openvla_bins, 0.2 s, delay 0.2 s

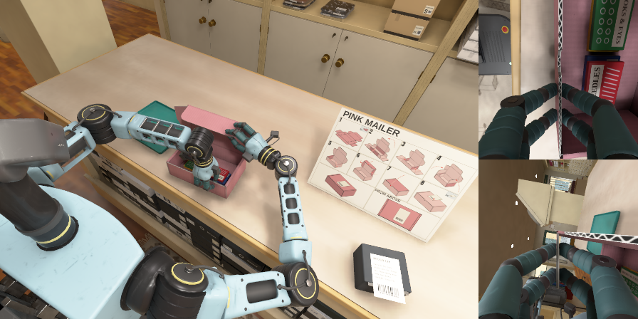R -21 -96 853, -71 -57 40, 6 52 85, 0, tips 19 -6 129, 19 6 130, -19 5 130, -19 -7 130. L -107 82 913, 2 58 81, 45 -73 51, 0, tips 18 6 130, 19 -6 131, -19 -6 130, -19 6 130. Base. Camera 1701, 2 -66 -75

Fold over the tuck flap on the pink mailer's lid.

129 123 123 84 110 142 1 128 116 134 128 147 140 128 147 139 128 109 140 128 128 128 128 128 128 0 128 142 135 128 107 140 128 109 139 128 147 139 128 128 128
